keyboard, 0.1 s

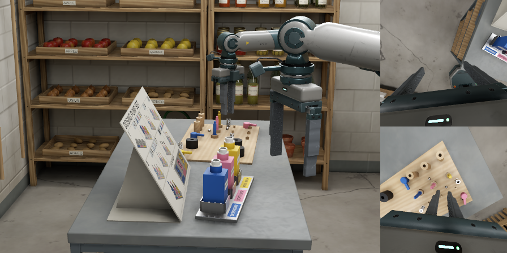R 143 592 2315, 0 100 -1, 75 0 66, 24. L 214 424 1252, 0 100 0, -36 0 93, 128. Base. Camera 679, 0 27 96, 100 0 0

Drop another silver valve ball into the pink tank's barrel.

R> f8 w1
